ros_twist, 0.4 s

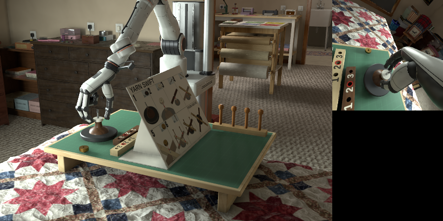R 777 0 855, 1 4 -100, 81 -58 -1, 50, tips 22 31 177, 34 102 178, 9 102 178, -14 57 94, -30 56 84. Base. Camera 1986 886 1348, -86 -41 -30, -43 90 0

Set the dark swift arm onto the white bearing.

twist: {linear: {x: -0.010, y: 0.003, z: 0.126}, angular: {x: 0.00, y: 0.00, z: 0.00}}
gripper: {position: 0.070}
thumb: {thumb_x: 0.000, thumb_y: -0.017, thumb_z: 0.000}
index: {index_x: 0.000, index_y: 0.017, index_z: 0.000}
middle: {middle_x: 0.000, middle_y: 0.017, middle_z: 0.000}
ring: {ring_x: 0.000, ring_y: 0.000, ring_z: 0.000}
little: {little_x: -0.001, little_y: -0.002, little_z: -0.001}
cmd_vel: {linear: {x: 0.000, y: 0.000}, angular: {z: 0.000}}
